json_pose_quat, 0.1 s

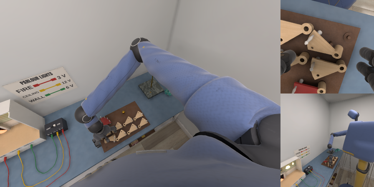R 390 166 85, 0 -1 -100, -44 90 -1, 117, tips 0 -70 176, 15 69 178, -15 69 178. Base. Head -14 54. Camera 128 -20 934, 56 -14 -81, -25 -97 0
{"arm": {"position": [0.390, 0.166, 0.085], "rotation": [0.001, -0.224, 0.974, -0.007], "gripper": 0.117, "thumb": [0.000, -0.070, 0.176], "index": [0.015, 0.069, 0.178], "middle": [-0.015, 0.069, 0.178]}, "base": [0.000, 0.000, 0.000], "head": [-0.251, 0.948]}

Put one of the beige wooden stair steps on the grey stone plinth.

{"arm": {"position": [0.412, 0.178, 0.107], "rotation": [0.006, -0.308, 0.951, -0.009], "gripper": 0.118, "thumb": [0.000, -0.071, 0.176], "index": [0.015, 0.070, 0.178]}}
